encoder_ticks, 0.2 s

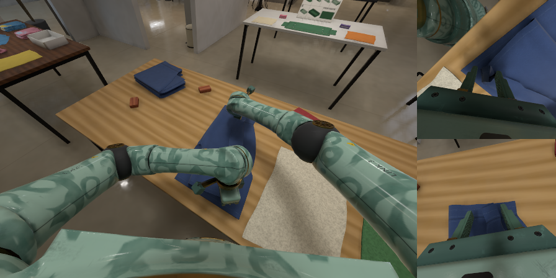R joints 72 0 -90 36 50 -65 -84, 699 -113 901, 63 -23 -74, -34 -94 0, 61. L joints 55 8 -84 110 98 -128 63, 284 -33 910, -2 -1 -100, 98 21 -2, 40. Torso joints 392. Base. Camera 122 6 1421, 60 5 -80, 8 -100 0
2865,2047,1029,2456,2615,1309,1092,61,2669,2135,1097,3297,3168,595,2766,40,392,0,0,2048

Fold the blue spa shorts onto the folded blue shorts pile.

2851,2042,1007,2446,2572,1343,1111,61,2632,2136,1108,3277,3124,601,2731,40,391,0,0,2048
